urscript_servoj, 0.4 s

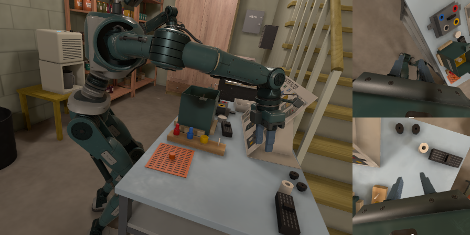R joints 108 70 -118 79 -89 71 12, 502 -519 137, 17 -9 -98, -7 -99 8, 45. L joints 92 75 -58 122 -71 107 66, 351 299 316, 14 -14 -98, 23 -96 17, 39. Torso joints 342. Base. Camera 70 -1006 433, 25 89 -39, 97 -21 13
servoj([1.8874, 1.2244, -2.0564, 1.3764, -1.5447, 1.2473, 0.2054]) # right
rq_move(151) # right
servoj([1.6116, 1.3095, -1.0112, 2.1286, -1.2429, 1.8608, 1.1482]) # left
rq_move(164) # left
set_torso([0.342])
set_base([0.000, 0.000, 0.0000])

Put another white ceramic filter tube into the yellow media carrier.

servoj([1.6927, 1.1072, -2.0442, 1.0850, -1.4954, 0.9932, 0.3675]) # right
set_base([0.000, 0.000, 0.0001])
